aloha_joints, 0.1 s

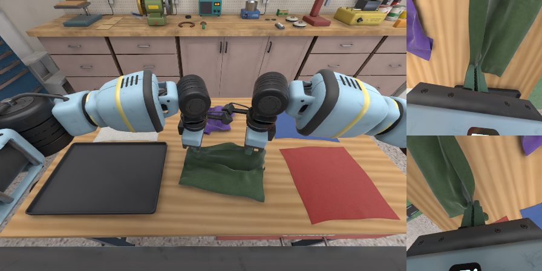R joints 105 36 -85 110 83 -93 -2, 459 -142 960, 5 -1 -100, 96 -26 5, 3. L joints 105 17 -87 96 80 -91 -21, 477 22 947, 7 0 -100, -98 18 -7, 3. Torso joints 447. Base. Head 0 49. Camera 168 0 1358, 66 0 -75, 0 -100 0
[1.839, 0.290, -1.517, 1.677, 1.399, -1.590, -0.368, 0.03, 1.840, 0.637, -1.481, 1.927, 1.449, -1.620, -0.027, 0.02, 0.447, 0.000, 0.000, 0.000, -0.001, 0.849]

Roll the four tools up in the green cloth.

[1.868, 0.324, -1.539, 1.816, 1.372, -1.584, -0.261, 0.04, 1.870, 0.654, -1.496, 2.031, 1.457, -1.618, 0.053, 0.00, 0.446, 0.000, 0.000, 0.000, -0.001, 0.849]
